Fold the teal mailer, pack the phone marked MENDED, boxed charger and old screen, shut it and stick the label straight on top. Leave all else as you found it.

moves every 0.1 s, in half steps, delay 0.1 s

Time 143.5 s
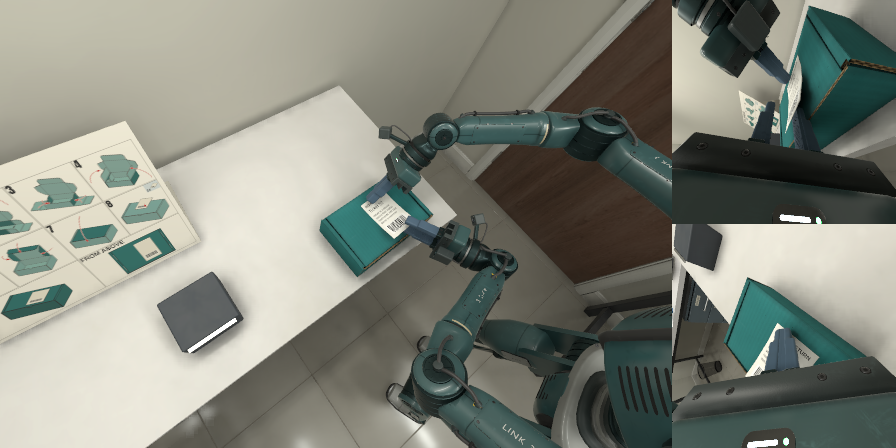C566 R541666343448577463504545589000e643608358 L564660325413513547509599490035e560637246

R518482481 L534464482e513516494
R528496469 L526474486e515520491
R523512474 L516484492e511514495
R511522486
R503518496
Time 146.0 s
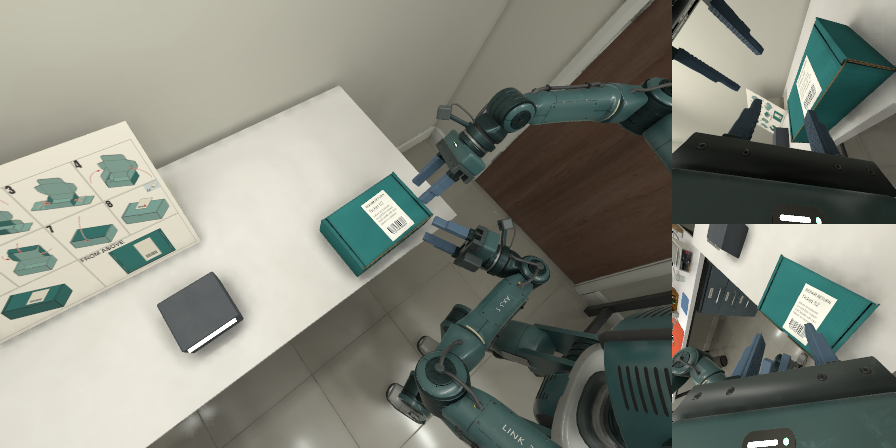C566 R561640336447577463504545589060e665596366 L571653322413513547509599489060e563641245

hold
hold
R495522489500502500460e493500499 L494492483500512500500e477506469
R490544478500502500460 L488484464500522500500e454510440
R485556467500502500460 L484480452500526500500e448512423
R487560467500502500460 L487480458500526500500e453508423
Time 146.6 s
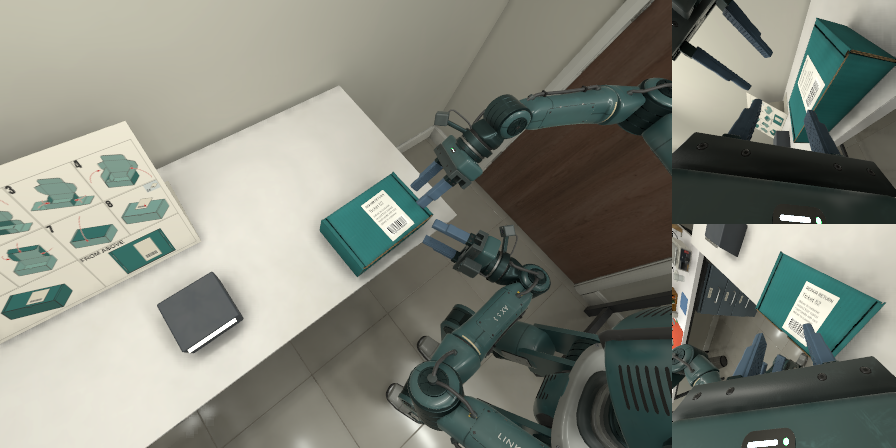C566 R560644334447577463504545589048e663596366 L570651318417513554508599488060e558642239

R489562472500502500461 L490482465500522500500e459498435
R490560478 L491486471500518500500
R494556487 L494492483
R497548495
R500538500 L500500500501500502500
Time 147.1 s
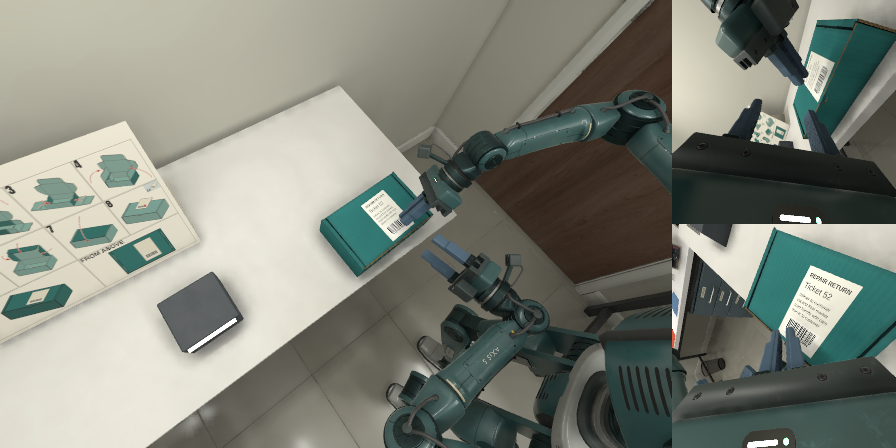C566 R557660327447577464505546589003e659603364 L567647309428514568507599487060e548641224

R501528502
R500514500 L500500500
R500500500
R502476499
R505450502500500500540
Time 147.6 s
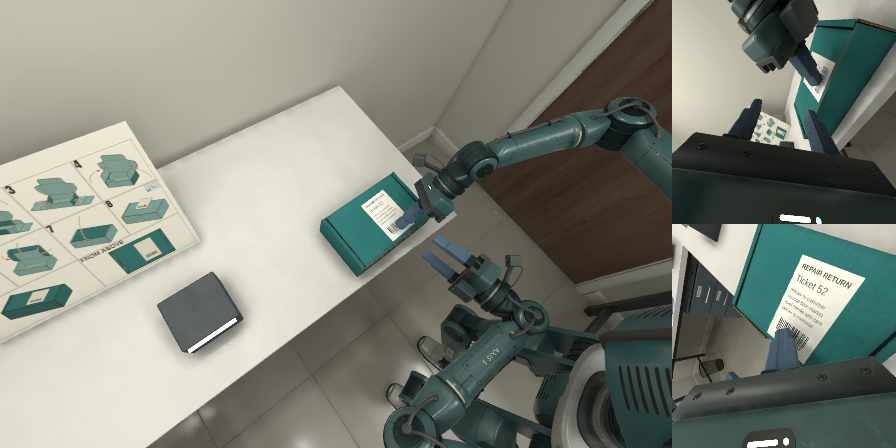C566 R557666327447577464505545589000e658606363 L567647309428513568506599487060e548641224

R516432506500500500540
R529426511500500500540e532458512
R536430512500500500540
R537436514500500500540
R535444513500500500534
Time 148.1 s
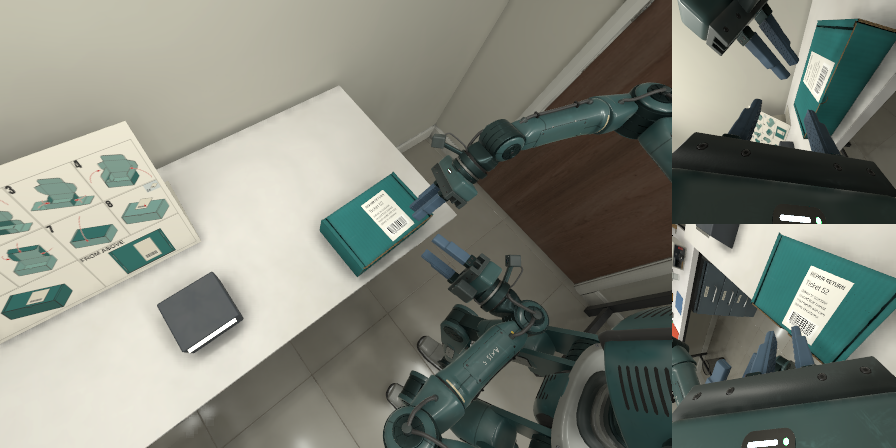C566 R562649329447577464505545589026e665598366 L567647309428513568506599487060e548642224

R529454511
R518474505
hold
hold
hold
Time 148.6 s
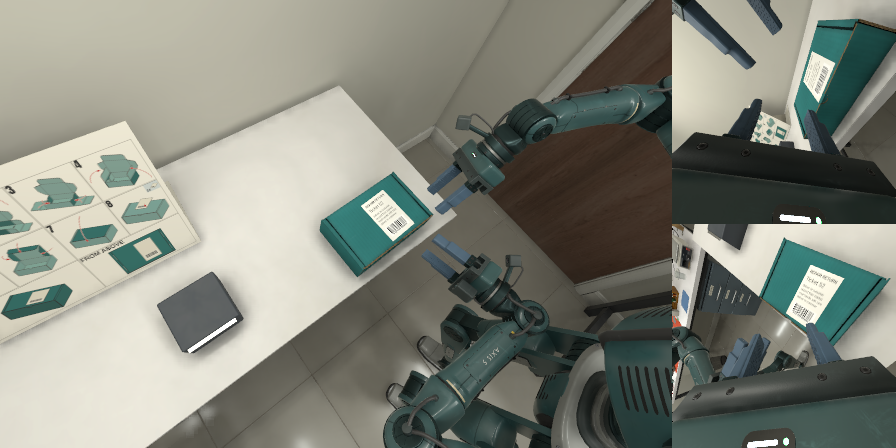C566 R568640331447577464505545589060e672594367 L567647309428513568506599487060e548642224

hold
hold
R499500503
hold
hold
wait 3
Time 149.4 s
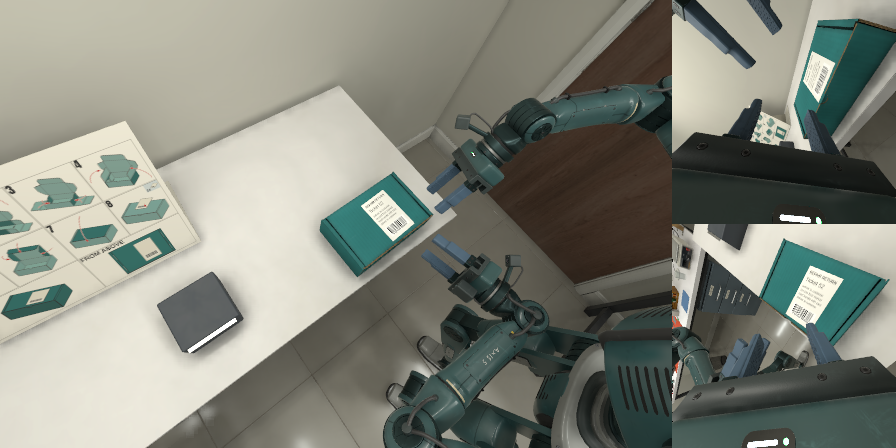C566 R568640332447577464505545589060e672594367 L567647309428513568506599487060e548642224

hold
hold
hold
hold
hold
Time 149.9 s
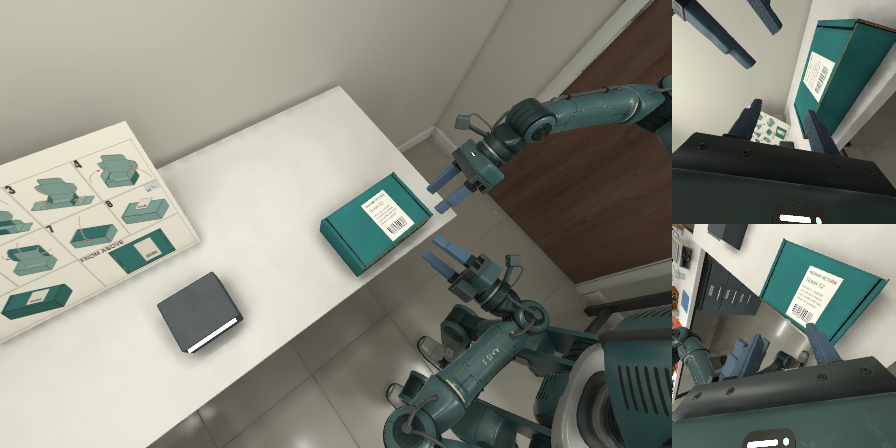C566 R568640332447577464505545589060e672594367 L567647309428513568506599487060e548642224

done
